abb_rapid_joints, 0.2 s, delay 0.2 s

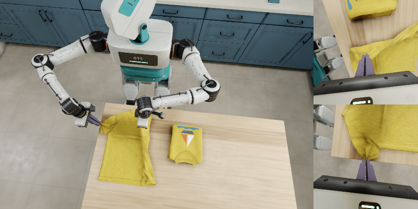R joints 90 58 -90 106 100 -79 -42, 446 -219 31, 0 26 -97, 100 -2 -1, 4. L joints 105 26 -91 97 105 -90 160, 443 63 121, 0 -6 -100, 100 -3 0, 3. Torso joints 315. Base. Camera 771 170 1155, -40 -5 -92, -11 99 0
T_ROB_R: MoveAbsJ [90.4,58.2,-90.1,106.2,100.4,-79.3,-41.7], vmax, fine, tool0;
T_ROB_R: g_MoveTo 3.6;
T_ROB_L: MoveAbsJ [105.1,25.6,-91.2,96.5,105.3,-90.2,159.5], vmax, fine, tool0;
T_ROB_L: g_MoveTo 2.9;
Set_torso [315.1];
Set_base [0.0,0.0,0.0];

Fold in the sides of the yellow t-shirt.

T_ROB_R: g_MoveTo 0.8;
T_ROB_L: MoveAbsJ [104.0,19.0,-92.3,92.8,103.9,-89.5,162.0], vmax, fine, tool0;
T_ROB_L: g_MoveTo 1.0;
Set_base [-0.1,0.0,0.0];
